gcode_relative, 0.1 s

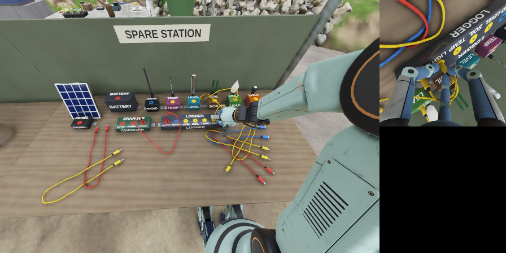R 476 42 61, 55 37 -75, 60 45 66, 17, tips 0 -17 146, 9 14 145, -8 13 145. Base. Head -3 54. Camera 55 206 582, 58 -3 -81, -5 -100 0

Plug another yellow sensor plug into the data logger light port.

G91 G1 X1.5 Y1.4 Z5.1 A0.0 B0.0 C0.0 S0.0
